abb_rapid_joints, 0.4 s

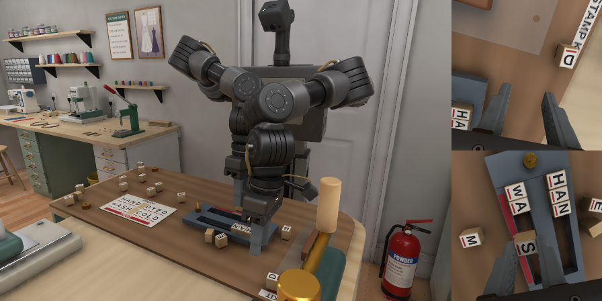R joints 111 -8 -116 85 -65 15 -78, 539 24 83, 14 -2 -99, 98 -16 15, 23. L joints 100 2 -115 48 -72 22 44, 684 123 70, 8 -5 -100, 99 -6 9, 36. Torso joints 722. Base. Camera 1159 269 433, -86 -40 -30, -41 91 -2
T_ROB_R: MoveAbsJ [110.6,-7.6,-115.6,84.8,-65.2,14.6,-78.2], vmax, fine, tool0;
T_ROB_R: g_MoveTo 23.4;
T_ROB_L: MoveAbsJ [99.9,2.2,-114.9,47.7,-72.2,22.3,44.3], vmax, fine, tool0;
T_ROB_L: g_MoveTo 36.4;
Set_torso [721.7];
Set_base [0.0,0.0,0.0];

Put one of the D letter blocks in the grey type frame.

T_ROB_R: MoveAbsJ [110.0,-10.2,-116.7,81.1,-64.7,15.3,-80.8], vmax, fine, tool0;
T_ROB_R: g_MoveTo 19.5;
T_ROB_L: MoveAbsJ [98.6,2.5,-114.3,41.7,-72.7,21.7,80.5], vmax, fine, tool0;
Set_torso [720.5];
